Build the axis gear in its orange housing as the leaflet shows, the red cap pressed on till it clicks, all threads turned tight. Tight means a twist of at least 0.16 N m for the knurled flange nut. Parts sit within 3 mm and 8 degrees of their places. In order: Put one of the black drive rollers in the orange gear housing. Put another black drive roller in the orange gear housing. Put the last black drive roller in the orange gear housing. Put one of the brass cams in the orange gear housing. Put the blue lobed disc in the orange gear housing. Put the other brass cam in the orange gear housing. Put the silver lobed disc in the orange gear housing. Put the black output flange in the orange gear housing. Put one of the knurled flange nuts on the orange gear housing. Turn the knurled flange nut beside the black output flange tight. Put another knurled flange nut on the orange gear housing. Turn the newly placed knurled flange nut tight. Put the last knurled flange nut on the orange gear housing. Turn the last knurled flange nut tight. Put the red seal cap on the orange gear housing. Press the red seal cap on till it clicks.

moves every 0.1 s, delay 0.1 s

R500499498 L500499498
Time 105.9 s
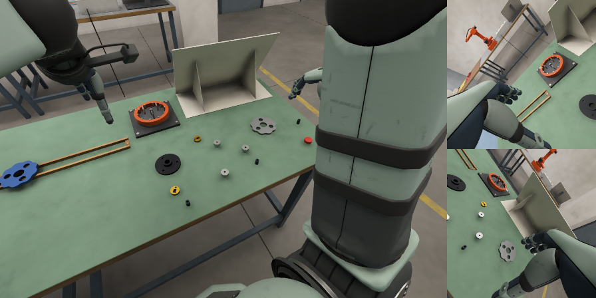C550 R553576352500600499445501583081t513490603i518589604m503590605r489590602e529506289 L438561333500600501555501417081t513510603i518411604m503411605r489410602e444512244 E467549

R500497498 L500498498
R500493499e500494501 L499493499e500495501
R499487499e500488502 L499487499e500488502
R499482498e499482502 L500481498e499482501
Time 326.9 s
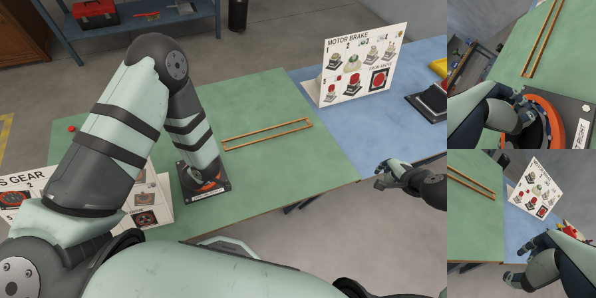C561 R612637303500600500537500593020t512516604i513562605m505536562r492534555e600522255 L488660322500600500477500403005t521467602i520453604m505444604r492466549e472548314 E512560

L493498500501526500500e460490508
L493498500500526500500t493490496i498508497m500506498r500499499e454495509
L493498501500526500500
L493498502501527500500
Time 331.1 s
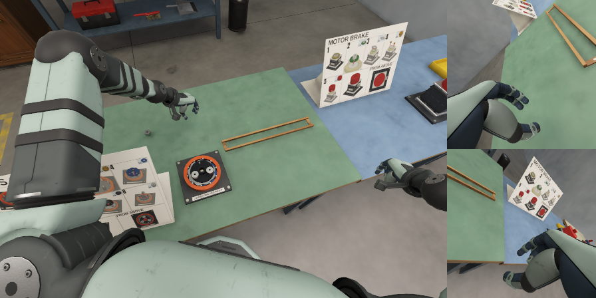C561 R612636303500600500537500593020t512516604i513562605m505536562r492534555e601522255 L461653381500600500430500429033t513484604i520438605m505438605r492466555e436554319 E512560

L438506495
L439506488501500500500
L440506485
L444507485
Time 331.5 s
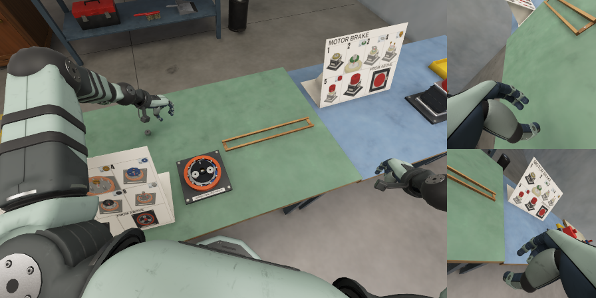C561 R612636303500600500537500593020t512516604i513562605m505536562r492534555e601522255 L435656378500600501430500429033t513484604i520438605m505438605r492466555e422558316 E512560

L451507486
L460508489
L473511492
L486512495
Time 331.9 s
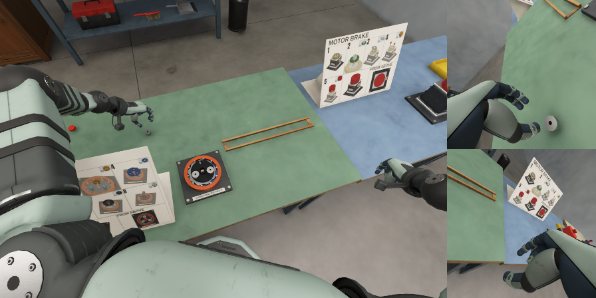C561 R612636303500600500537500593020t512516604i513562605m505536562r492534555e602522255 L418660373500600501430500429033t513484604i520438605m505438605r492466555e413564312 E512560

L495506498
hold
hold
hold
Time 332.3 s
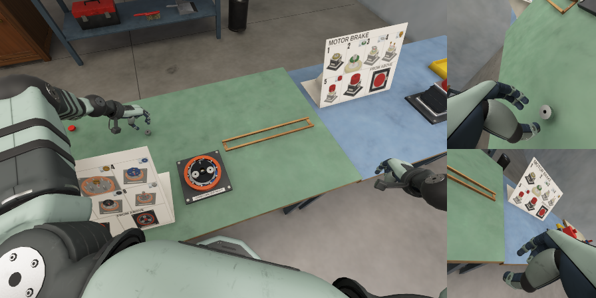C561 R612636303500600500537500593020t512516604i513562605m505536562r492534555e601522255 L417662373500600501430500429033t513484604i520438605m505438605r492466555e412566312 E512560

hold
hold
L502499498
L503498498
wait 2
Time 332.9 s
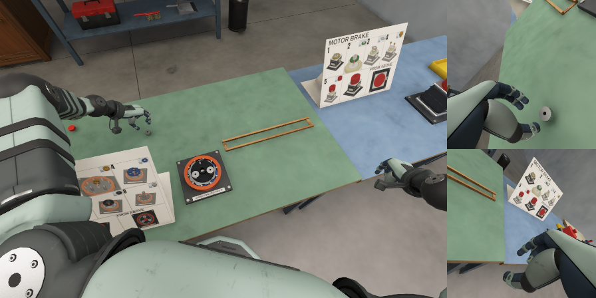C561 R612636303500600500537500593020t512516604i513562605m505536562r492534555e601522255 L417662373500600501430500429033t513484604i520438605m505438605r492466555e412565312 E512560

hold
L503507496t500502500i500498500m500498500
L506514493
L506518493
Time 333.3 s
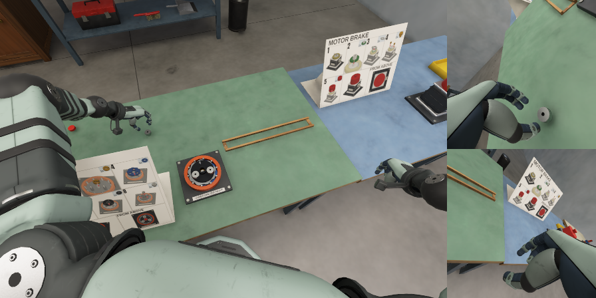C561 R612636303500600500537500593020t512516604i513562605m505536562r492534555e601522255 L419665372500600501430500429036t513485604i520437605m505436605r492466555e413567313 E512560

L504517495
L501515497
L500511499
L500506499
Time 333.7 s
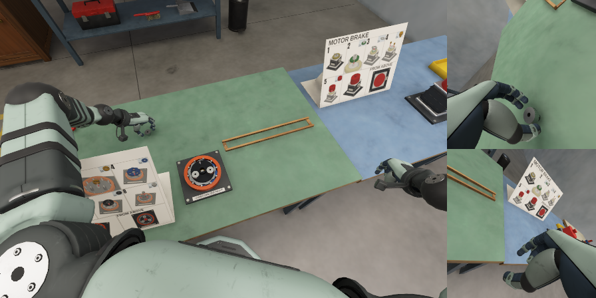C561 R612636303500600500537500593020t512516604i513562605m505536562r492534555e601522255 L419671371500600501430500429037t513486604i520436605m505436605r492466555e413571313 E512560

hold
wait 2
Lt500496500i500504500m500503500
Lt500495500i500505500m500504500
Li500505500m500504500
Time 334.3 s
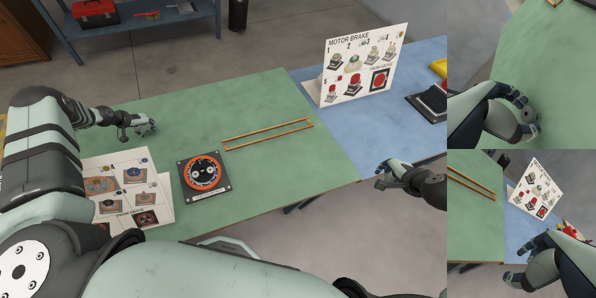C561 R612636303500600500537500593020t512516604i513562605m505536562r492534555e601522255 L419672371500600501430500429034t513484604i520438605m505437605r492466555e414573313 E512560

Lt500496500i500505500m500504500
Lt500496500i500505500m500504500
Li500505500m500504500
Lt500496500i500506500m500504500
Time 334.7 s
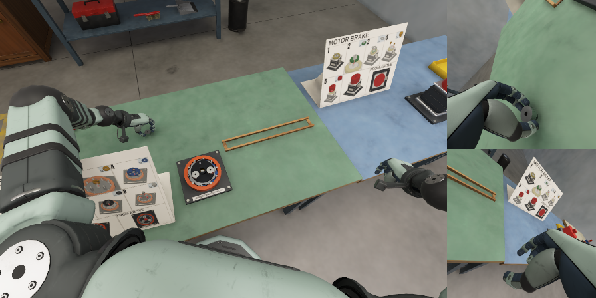C561 R612636303500600500537500593020t512516604i513562605m505536562r492534555e601522255 L419672371500600501430500429024t513479604i520444605m505442605r492466555e414573313 E512560

Lt500496500i500506500m500504500
Lt500501500i499501500m500504500
Lm500505500
Lt500495499i499504499m500501500
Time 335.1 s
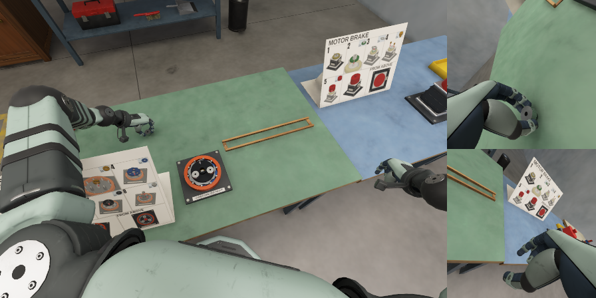C561 R612636303500600500537500593020t512516604i513562605m505536562r492534555e601522255 L419672371500600501430500429020t513479605i521447606m505446605r492466555e414573313 E512560

Lt501489498i499507499m500501499r500500498
hold
Lt501489497i499506498m500503498r500500497
L500495499t501489497
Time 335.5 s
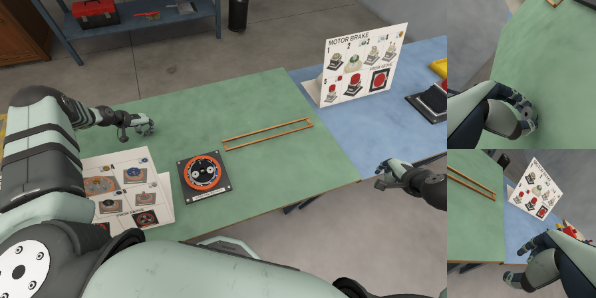C561 R612636303500600500537500593020t512516604i513562605m505536562r492534555e601522255 L419672371500600501430500429018t512478605i520448606m505446605r492466554e414573313 E512560

L500487499i499507497r500500498
L505477501500496500500m500504499r500500498
L514470502500488500500r500500498
L525472504500480500500t502489497r500500498
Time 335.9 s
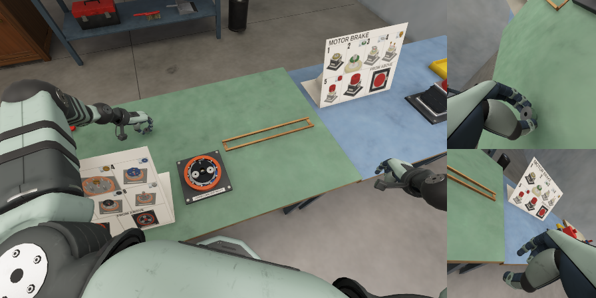C561 R612636303500600500537500593020t512516604i513562605m505536562r492534555e602522255 L421666371500600501433500426017t512477604i520448605m506446605r492466551e415563313 E512560

L533479506500473500500t503488497i499507498m499505498r500500498
L538486505500468500500t503487497i499508498r500500498e525470504
L540488501500467500500t503486496m499506497r500499498e528475504
L542488492500467500500i498509497e534476504
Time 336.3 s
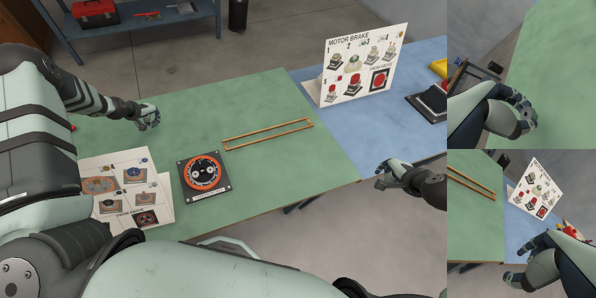C561 R612636303500600500537500593020t512516604i513562605m505536562r492534555e601522255 L434658374501600501467501406017t513477604i521448606m505446605r492466549e424550315 E512560

L543487481499467501500m500505498e539476503
L543485469500469501500r500499499
L539485460500474501500
L536487454500477500500
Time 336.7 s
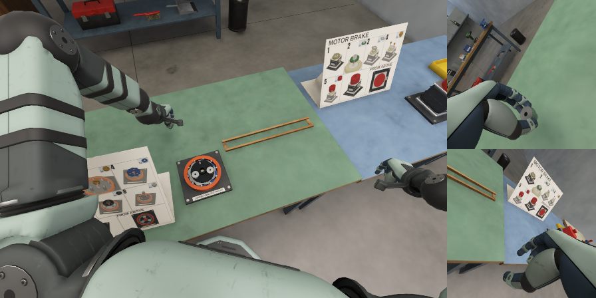C561 R612636303500600500537500593020t512516604i513562605m505536562r492534555e601522255 L450654367500600500507500400017t513477604i520449606m505447604r492465548e436542315 E512560

L534489453499478500500
L534491452499478500500
L534494452500478501500
L533500454500479501500
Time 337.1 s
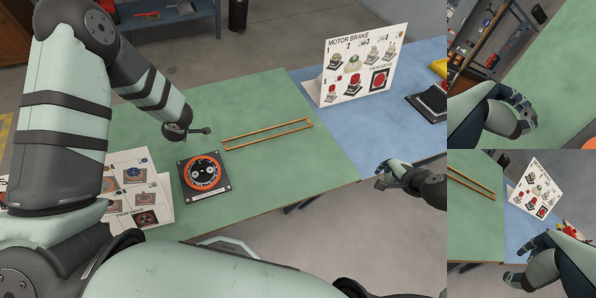C561 R612636303500600500537500593020t512516604i513562605m505536562r492534555e601522255 L465649348501600500538500407017t513477604i520449606m505447604r492464547e455537314 E512560

L529506459500481501500
L519513470500486500500
L509517484
L502515495499497499500
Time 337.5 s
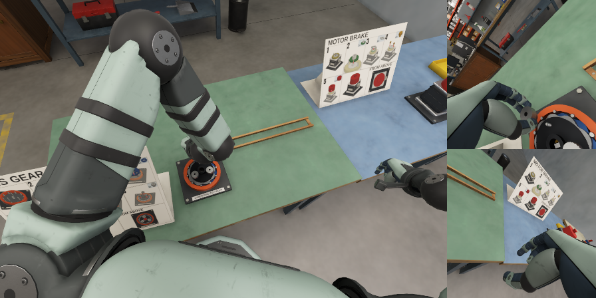C561 R612637303500600500537500593020t512516604i513562605m505536562r492534555e600522256 L477651332500600501560501420017t513477604i520449606m505447604r492464547e475542311 E512560

L499508499
L499502499
hold
hold
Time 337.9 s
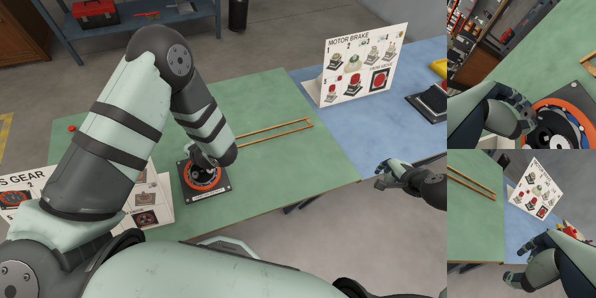C561 R612636303500600500537500593020t512516604i513562605m505536562r492534555e601522255 L478655331500600500562500422017t513477604i520449606m505447604r492464547e478546312 E512560

hold
hold
L497500500
hold
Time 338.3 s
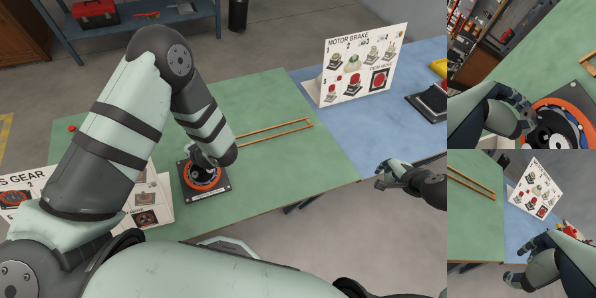C561 R612636303500600500537500593020t512516604i513562605m505536562r492534555e601522255 L478655331500600500562500422017t513477604i520449606m505447604r492464547e477546312 E512560

L498500499
hold
hold
L499503500
L499507501
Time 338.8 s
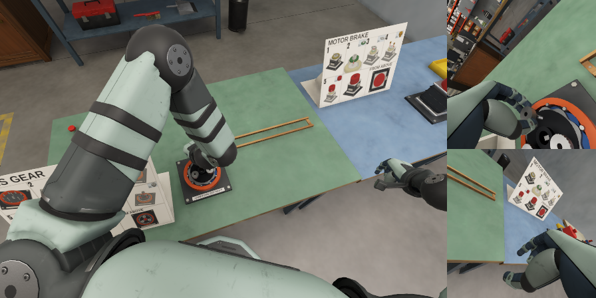C561 R612637303500600500537500593020t512516604i513562605m505536562r492534555e601522255 L478655331500600500562500422017t513477604i520449606m505447604r492464547e477546312 E512560

L499508500
L499506499
L499504499
hold
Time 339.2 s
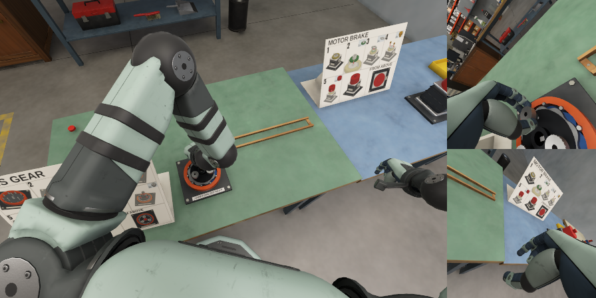C561 R612637303500600500537500593020t512516604i513562605m505536562r492534555e601522255 L478658331500600500562500422017t513477604i520449606m505447605r492464547e478549313 E512560

hold
Lt501486496i498509497m500504499
L498499500500502500500
L498499499500510500500
L498500499500520500500
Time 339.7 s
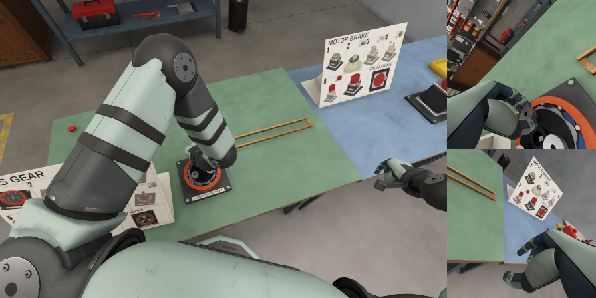C561 R612637303500600500537500593020t512516604i513562605m505536562r492534555e601522255 L478658331500600500560500420017t513477604i520449606m505447605r492464547e478549313 E512560

L498501499500533500500
L498501499500542500500
L498501499500542499500e478489504
L498501499500536499500e484486500
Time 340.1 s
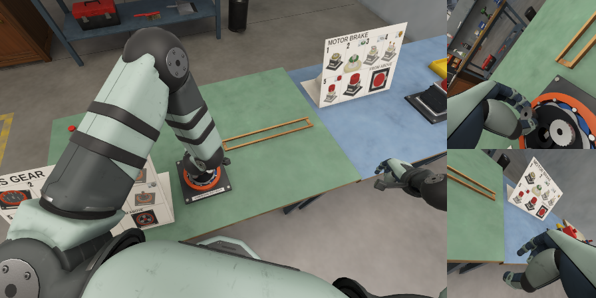C561 R612637303500600500537500593020t512516604i513562605m505536562r492534555e600522256 L478659332500600500523500403017t514477604i520449606m505447605r492464547e473547314 E512560

L498500499500531500500t499486496e487487499
L498499500500519500500e491493500
hold
L498500500500502500500
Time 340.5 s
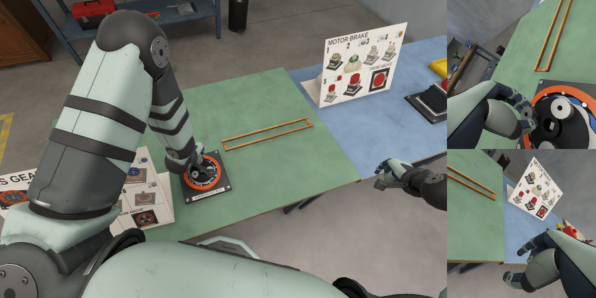C561 R612637303500600500537500593020t512516604i513562605m505536562r492534555e601522256 L478659331500600500480500402017t514477604i520449606m505447605r492464547e469542314 E512560

hold
hold
Lt499489497i499507498m500502499
Lt500496499i500502499m500501499
Lt500501500i500499500m500499500
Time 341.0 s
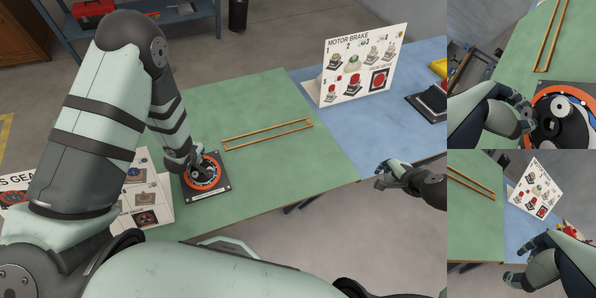C561 R612637303500600500537500593020t512516604i513562605m505536562r492534555e601522256 L478659331500600500480500402019t514479605i520447606m505446605r492464547e468542314 E512560

hold
Lt500501500i500499500m500499500
Lm500499500
Lt499502500i499497500m500497500
Lt499506500i500491500m500493501r500501502
Lt498510500i500488500m500491501r500501504
Lt499507500i500491500r500502505
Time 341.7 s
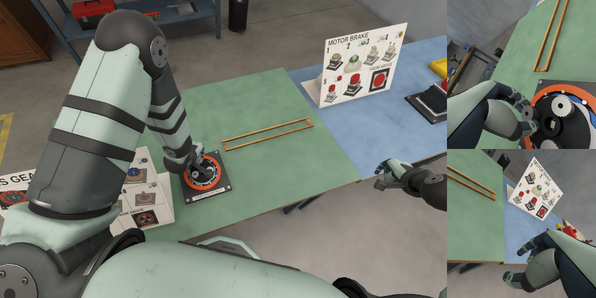C561 R612637303500600500537500593020t512516604i513562605m505536562r492534555e601522255 L478659331500600500480500402029t514483605i520441606m505442605r492465548e469542314 E512560

Lt499502500m500495500r500501505
Li500499500r500501505
L499500500t500498500
L496500508r500500502
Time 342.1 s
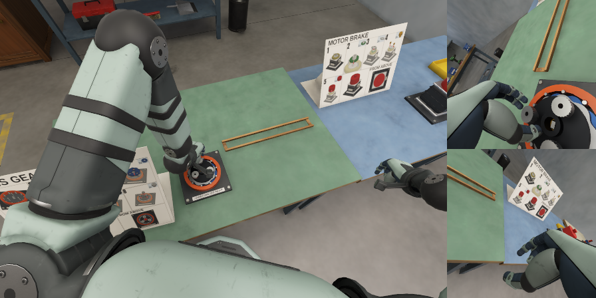C561 R612637303500600500537500593020t512516604i513562605m505536562r492534555e601522255 L478659331500600500480500402039t512487605i520435606m505435605r492467554e469542314 E512560

L494500517
L495500518
L498499516501500499500
L504499513t501494500
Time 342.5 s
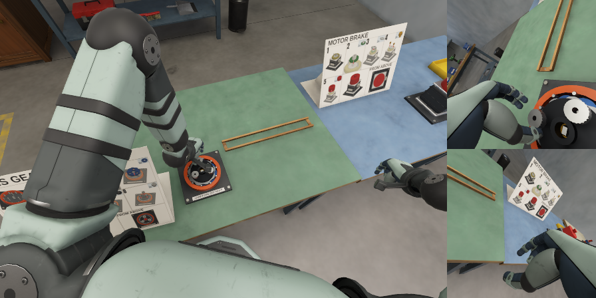C561 R612637303500600500537500593020t512516604i513562605m505536562r492534555e601522256 L476659337499600500480500402044t511492605i520435606m505435605r492467555e465542315 E512560

L509499510t502492500
L513499505t504491500
L515499498t507492500
L513500491t508495500
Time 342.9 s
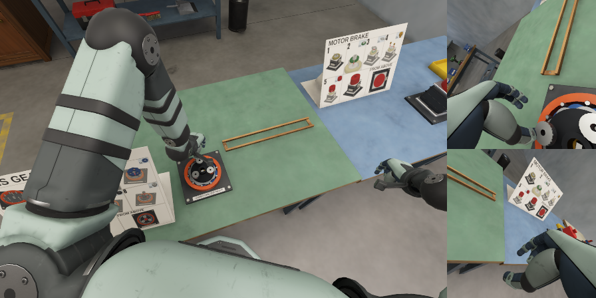C561 R612637303500600500537500593020t512516604i513562605m505536562r492534555e602522255 L479659341500600501479501402039t507486604i520435606m505435605r492467555e466542314 E512560

L509500486t508500500
L502500484t507504500
L496501485t504507501
L490501488t501510501
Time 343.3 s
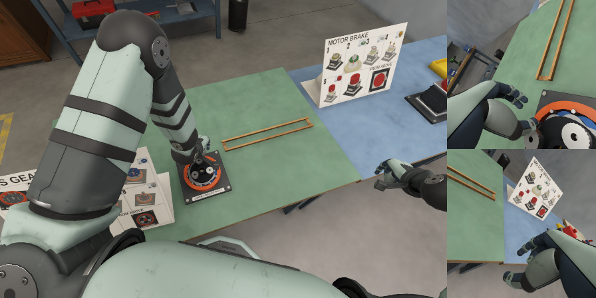C561 R612637303500600500537500593020t512516604i513562605m505536562r492534555e601522255 L482659337500600501480501402029t517477603i520435606m505435605r492467555e469542313 E512560

L486501492t498511501
L485501499t495511501
L485501505t493509501
L489500510
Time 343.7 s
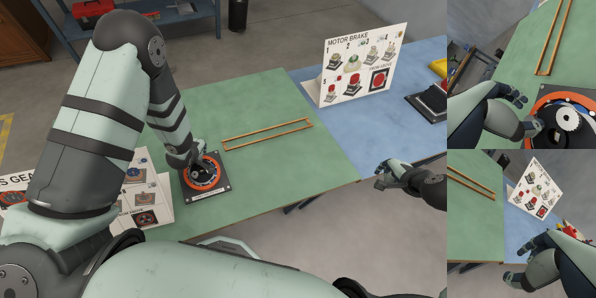C561 R612637303500600500537500593020t512516604i513562605m505536562r492534555e601522256 L479659335501600501480501402040t522487604i520435606m505435605r492467555e467542314 E512560

L495500513t492498500
L502499513t491493500
L508499511t494489500
L513499506t498486500
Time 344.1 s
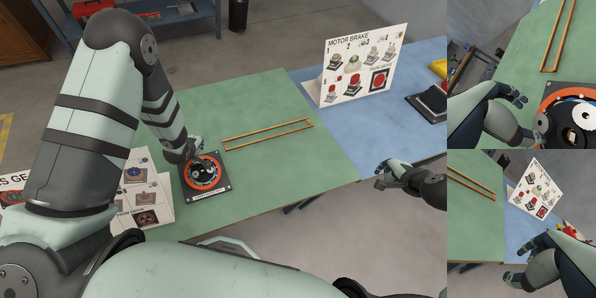C561 R612637303500600500537500593020t512516604i513562605m505536562r492534555e601522256 L477659339500600500480500402050t511498604i520435606m505435605r492467555e465542315 E512560

L515500499t503486500
L513500493t507489500
L510500487t510494500
L503500484t510500500
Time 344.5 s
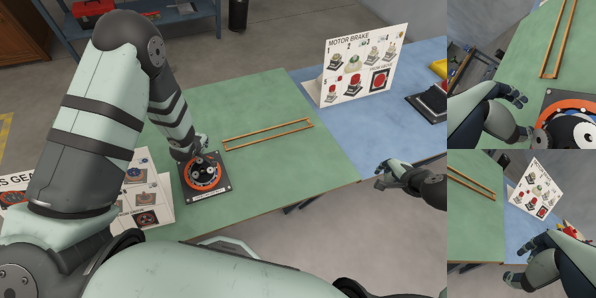C561 R612637303500600500537500593020t512516604i513562605m505536562r492534555e601522255 L481659340500600501479501402033t504480603i520435606m505435605r492467555e468542314 E512560

L497500484t509506501
L491501487t506510502
L486502491t503514503
L484502496t499516503
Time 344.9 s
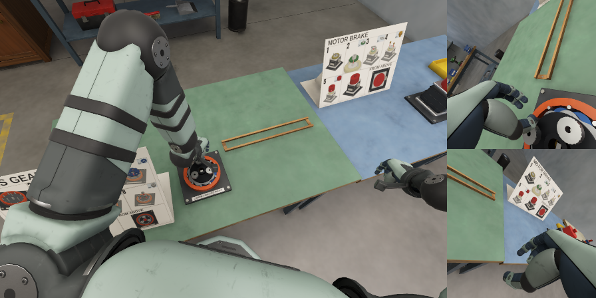C561 R612637303500600500537500593020t512516604i513562605m505536562r492534555e601522255 L481659336501600501480501402025t518473602i520435606m505435605r492467555e469542313 E512560

L483502502t494518503
L487502507t492518502
L490502510t487516501
L495502510t484513501
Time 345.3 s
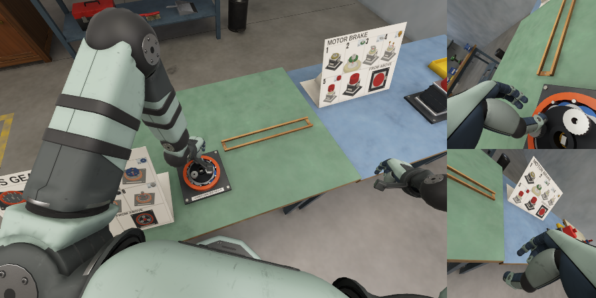C561 R612637303500600500537500593020t512516604i513562605m505536562r492534555e600522256 L478659338501600501480501402039t530487604i520435606m505435605r492467555e464542315 E512560

L499502509t481508500
L503502504t479503500
L505502499t478498500
L505502494t479494500
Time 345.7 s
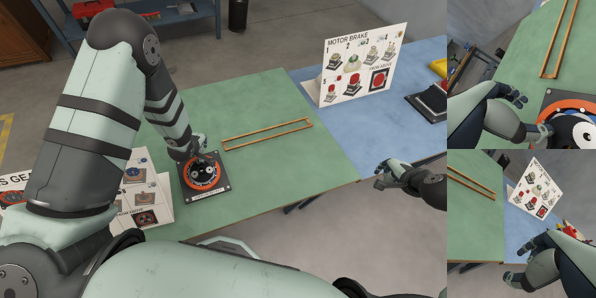C561 R612637303500600500537500593020t512516604i513562605m505536562r492534555e600522256 L480659340501600500481501402050t524498604i520435606m505435605r492467555e467542314 E512560

L502501490t481491500
L497501488t480489498
L492501488t483491498
L487501490t485494497
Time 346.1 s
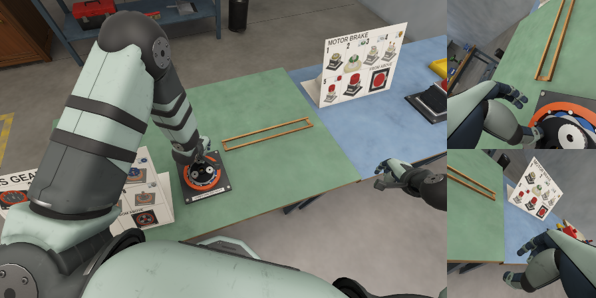C561 R612637303500600500537500593020t512516604i513562605m505536562r492534555e600522256 L483659337501600501480501402042t513489605i520435606m505435605r492467555e469542314 E512560

L483501493
L484501497
hold
Lt494494499
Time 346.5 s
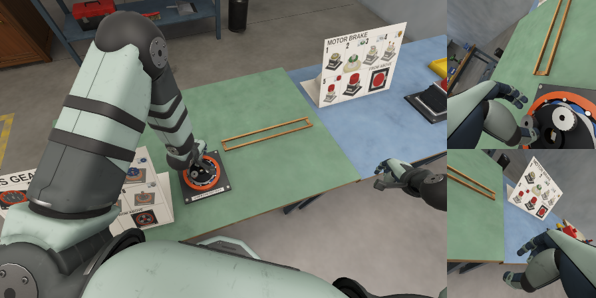C560 R612637303500600500537500593020t512516604i513562605m505536562r492534555e600522256 L479659334500600500480501402041t504489603i520435606m505435605r492467555e467543315 E512560

Lt507499502
Lt513501503
Lt514502502
L501499498t512500501
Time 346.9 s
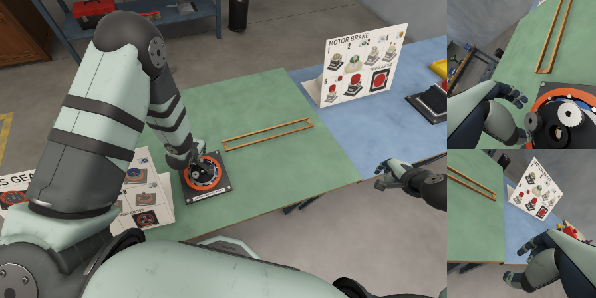C561 R612637303500600500537500593020t512516604i513562605m505536562r492534555e601522255 L479659334500600501480501402038t502486603i520435606m505435605r492467555e468543314 E512560

L502499498t512498501
Lt511496500
hold
Lt506494499
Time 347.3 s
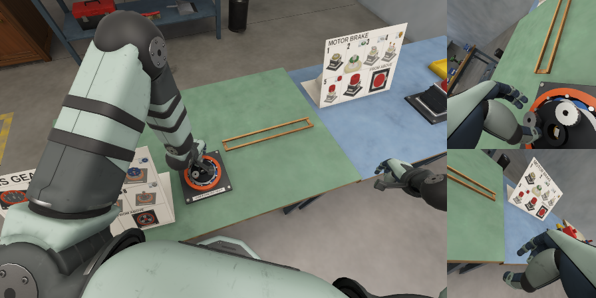C561 R612637303500600500537500593020t512516604i513562605m505536562r492534555e601522256 L479659334500600501480501402042t514490605i520435606m505435605r492467555e468542314 E512560

Lt504494499
Lt502493499
Lt500493500
Lt499493500
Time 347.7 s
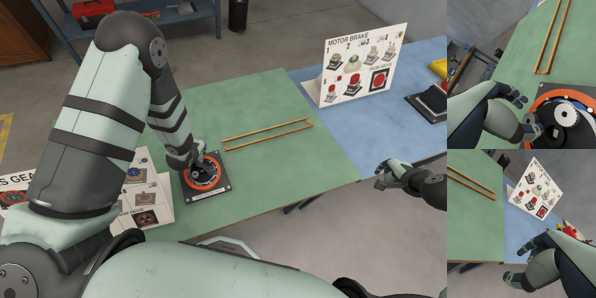C561 R612637303500600500537500593020t512516604i513562605m505536562r492534555e601522256 L479659334500600501480501402040t517488604i520435606m505435605r492467555e468543314 E512560

L498500501t498493500
L494499505t498493499
L491499509t497493499
L492499513t495492499
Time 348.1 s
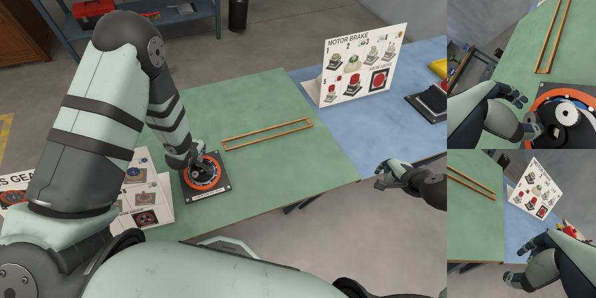C560 R612637303500600500537500593020t512516604i513562605m505536562r492534555e601522256 L478659335500600500480500402042t519490605i520435606m505435605r492467555e466542315 E512560

L496500515t493489499
L502499516t493485499
L509499513t496481498
L515499507t502481498
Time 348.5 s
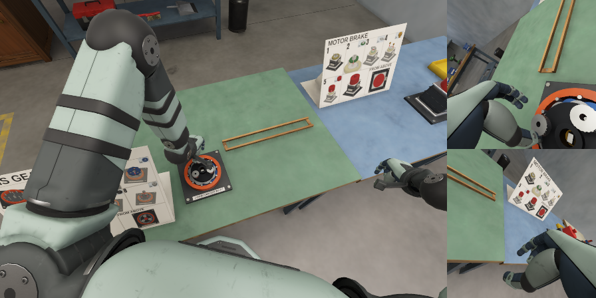C561 R613636303500600500537500593020t512516604i513562605m505536562r492534555e602522256 L479659340500600501479501402039t505487604i520435606m505435605r492467555e467542315 E512560

L515499498t507487499
L511499490t507495500
L505499486t503506502
L499500486t501510502
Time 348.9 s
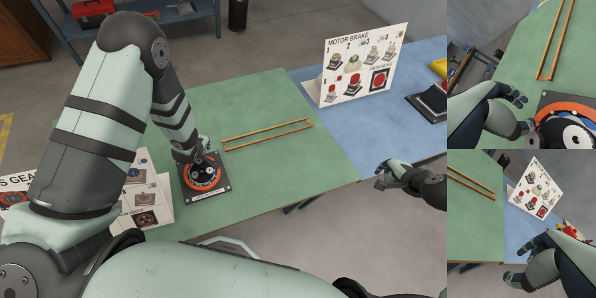C561 R612637303500600500537500593020t512516604i513562605m505536562r492534555e601522255 L483659337500600501480501402028t512476603i520435606m505435605r492467555e469542313 E512560

L493500489t500510501
L488500492t499509501
L485500496t498508500
L485500502t495507500
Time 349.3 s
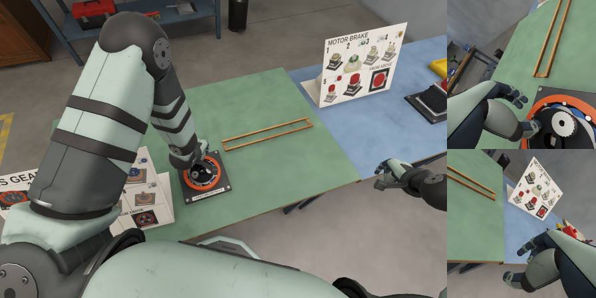C561 R612637303500600500537500593020t512516604i513562605m505536562r492534555e601522255 L480659334500600501480501402038t517486605i520435606m505435605r492467555e468543314 E512560

L487500507
L491500512t493500500
L497500514t494496500
L504499514t495493500
